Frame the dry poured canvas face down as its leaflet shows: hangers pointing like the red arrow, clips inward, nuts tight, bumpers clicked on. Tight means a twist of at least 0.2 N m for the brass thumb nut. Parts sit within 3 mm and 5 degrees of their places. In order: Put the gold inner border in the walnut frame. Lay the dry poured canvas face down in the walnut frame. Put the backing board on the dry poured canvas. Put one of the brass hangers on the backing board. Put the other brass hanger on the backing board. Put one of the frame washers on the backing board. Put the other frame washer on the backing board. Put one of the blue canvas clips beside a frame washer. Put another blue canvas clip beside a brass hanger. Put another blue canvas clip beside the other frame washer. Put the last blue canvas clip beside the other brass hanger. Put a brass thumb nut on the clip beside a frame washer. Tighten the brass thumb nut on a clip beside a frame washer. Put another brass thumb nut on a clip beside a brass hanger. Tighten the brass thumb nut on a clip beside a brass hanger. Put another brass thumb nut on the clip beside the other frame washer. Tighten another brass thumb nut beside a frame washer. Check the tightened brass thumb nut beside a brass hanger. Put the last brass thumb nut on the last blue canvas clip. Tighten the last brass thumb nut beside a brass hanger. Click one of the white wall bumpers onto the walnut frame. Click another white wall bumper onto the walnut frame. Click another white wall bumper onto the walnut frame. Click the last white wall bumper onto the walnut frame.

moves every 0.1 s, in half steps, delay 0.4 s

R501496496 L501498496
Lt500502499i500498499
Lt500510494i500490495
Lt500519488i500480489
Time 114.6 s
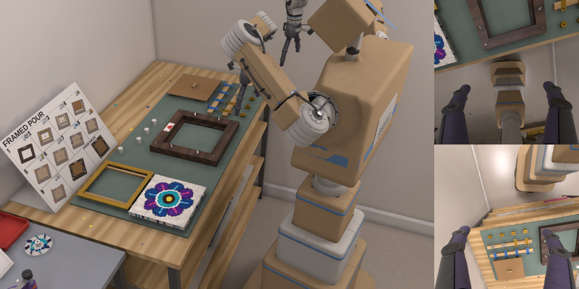C537 R582711680500600499446499416126t500426646i500574647e635628675 L535717600500600500554500584126t500575646i500426647e524635547

R502498498 Lt500523483i500476484
Lt500518485i500481486
Lt500509491
Lt500503497
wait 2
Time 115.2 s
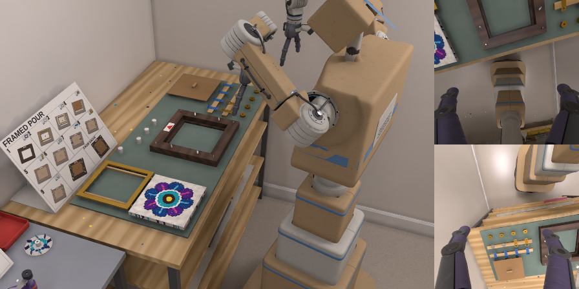C537 R582711680500600499446499416126t500426646i500574647e635628675 L535717600500600500554500584126t500599629i500403633e524635547

R501490496e494486493 L501492496
R501476496e494458481 L502478498e501486504
R499460496e493436475 L501462496e501472504
R501452496e493432477 L501452496e501464504
R501452496e494438481 L501454496e501464504
R502462498e491446487 L502462498e499470506
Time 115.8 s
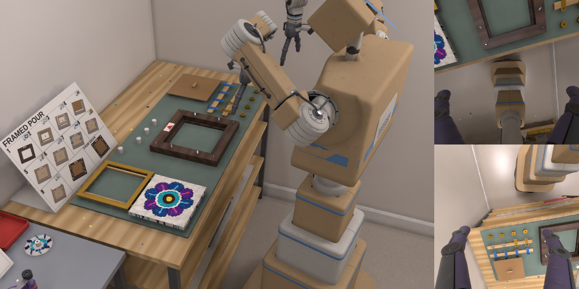C537 R582709680500600499446500416126t500426646i500574647e635624673 L535715600500600500554500584126t500602626i500400630e524633547

R502476498e492462489 L502476498
Re493486493
hold
hold
hold
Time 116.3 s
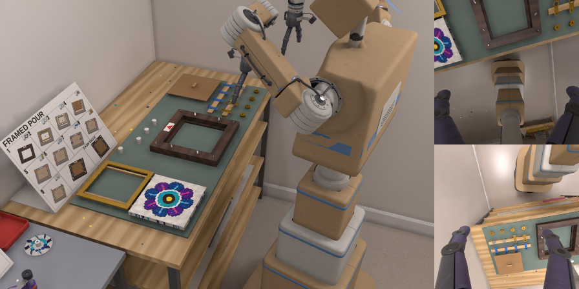C537 R582699680500600499446500416126t500426646i500574647e634608669 L535705600500600500554500584126t500602626i500400630e524624547

hold
B500501496
B500503487
B500505475
B501508462
L501498496 B501510449
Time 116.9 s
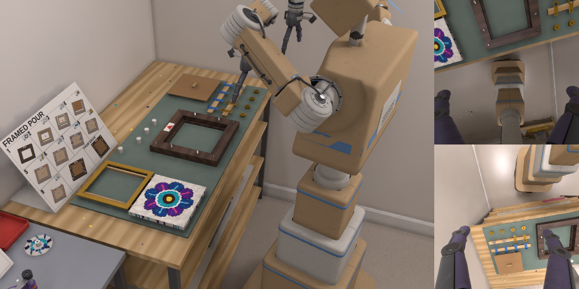C537 R582699680500600499446500416126t500426646i500574647e634608668 L535705600500600500554500584126t500602626i500400630e524624548

B502512440
B502514432
B502515427
B502515424
B502516421
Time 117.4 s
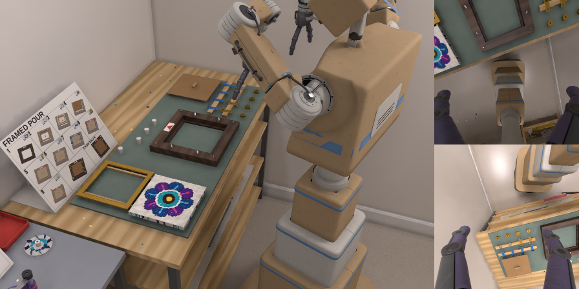C537 R594699679500600499437500422126t500426646i500574647e644608662 L538705605500600500563500577126t500602626i500400630e522624554

B502515425
B502515428
B501513435
B501512442
B501510452
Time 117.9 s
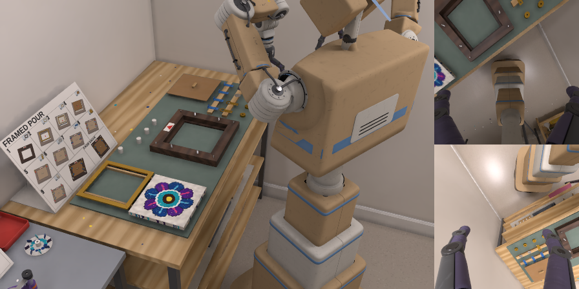C537 R622699673500600499418499442126t500426646i500574647e666608643 L549705617500600500582500558126t500602626i500400630e519624572

B501507465
B501504477
hold
hold
hold
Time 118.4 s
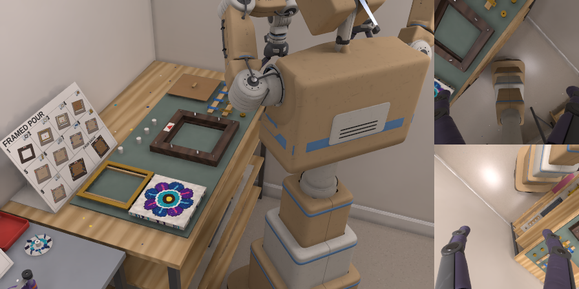C537 R645699661500600500407499464126t500426646i500574647e682608620 L560705624500600500593500536126t500602626i500400630e521624588

hold
L472506483500486500500t500488510i500513508e473496495 B500500500
L441516471500472500500e442488487
L410526457500456500500t500489509i500513508e410494480
L393532446500446500500t500487509i500511507e393512475
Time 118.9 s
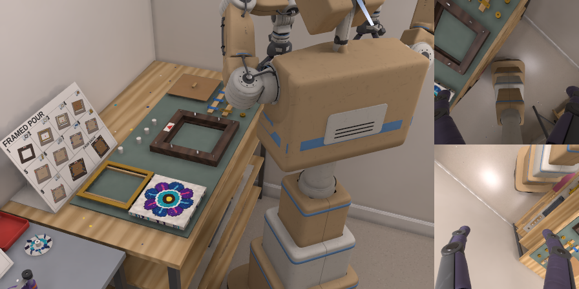C537 R648699659500600499406499466126t500426646i500574647e682608618 L562705625500600500594500534126t500602626i500400630e522624590

L386534442500442500500t500488508i500512508e385524468
L384536442500442500500t500488508i500511507e393518457
L384534444498442500500t500490505i500511505e406512448
L386534444498442500500t500491503i500512503e408518441
L386534444498442500500t500492500i500510501e411528435
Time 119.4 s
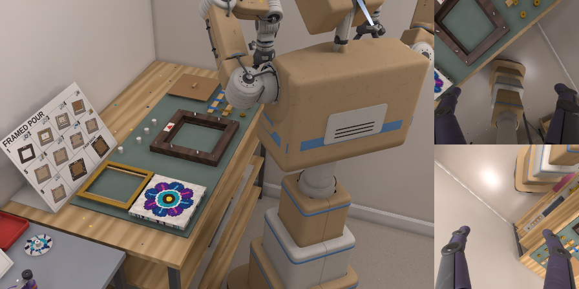C537 R648699659500600499406499466126t500426646i500574647e682608618 L542712616500600500577500564126t500585640i500416640e497625583

L384536442498442500500e413538426
L384536442500442500500t500501500i500505501e424540420
L384536442500440502500t500490504i500522503e433538414
L384536444500440502500t500498501i500504501e443540410
L384536444498442502500t500489502i500514502
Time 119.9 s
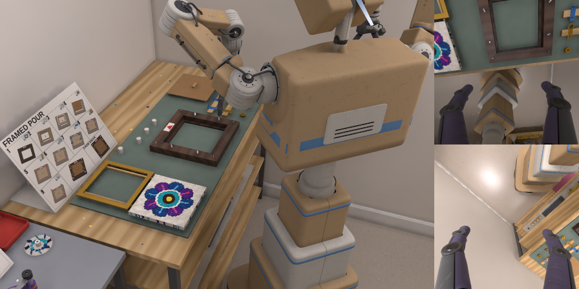C537 R648699659500600499406499466126t500426646i500574647e683608618 L511722601501600500532500595119t500569646i500433647e471632566

L387534446498444502500t500503498i500488498
L385534446500442502500
L384536444500440502500t500506498
L384536444500440502500
L385534446498442502500i500498499
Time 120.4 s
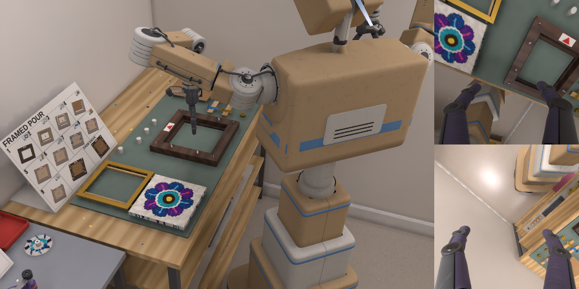C537 R647699659500600499406499466126t500426646i500574647e683608618 L479732587501600500478500598098t500561648i500447649e456643541

L385534446498442502500
L387540448499440504500
L389544449501442504500
L392556451501452504500e499530513
L403562457501466504500e498536531
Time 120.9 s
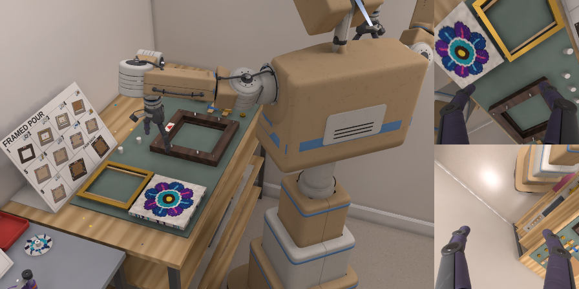C537 R647699659500600500406500466126t500426646i500574647e683608618 L448743572502600500430501571116t500567646i500435647e452654522

L428562470501480504500e500538539
L456558483
L478544494
L492528500
L499514504
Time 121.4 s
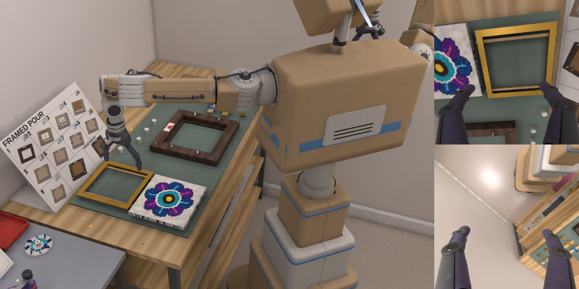C537 R647699659500600500406500466126t500426646i500574647e682608619 L420758559502600500406502535116t500567646i500434647e452662526

L503506504
L502502502
hold
hold
hold
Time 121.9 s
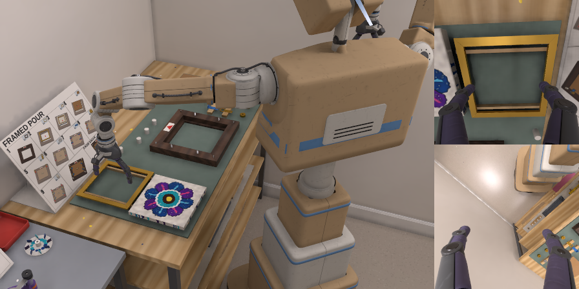C537 R647699659500600499406500466126t500426646i500574647e683608619 L416768557501600500406501534116t500567646i500434647e453667530

hold
L504494499
L506492499
L506492499
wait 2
L504506501
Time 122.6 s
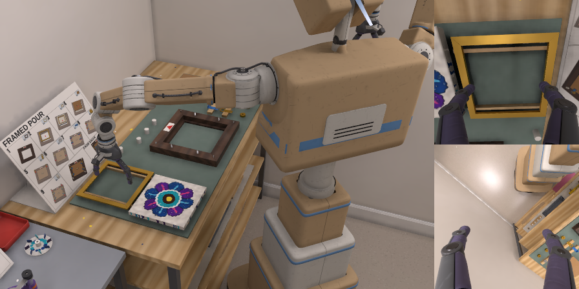C537 R647699659500600499406500466126t500426646i500574647e683608619 L416768558500600500406500534116t500567646i500434647e453667530

L505520505
L506532507
L506538507
L505530505
L504518501t500505500i500494500
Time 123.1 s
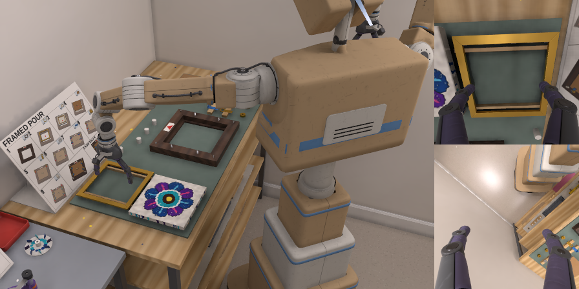C537 R647699659500600500406500466126t500426646i500574647e683608619 L416768558500600500406500534116t500567646i500434647e453667530

L502506500t500516495i500483495
L502498498
Lt500510495
Lt500507496i500493496
Lt500508496i500492496
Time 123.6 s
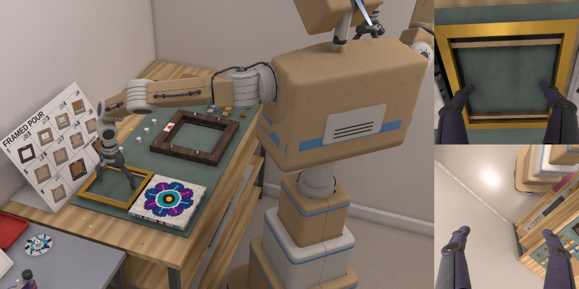C537 R647699659500600499406500466126t500426646i500574647e683608619 L417777560501600500406501534119t500568646i500433647e454672535

Lt500508496i500490495
Lt500508495i500488494
Lt500509495i500486494
Lt500509495i500485493
Lt500508496i500484492
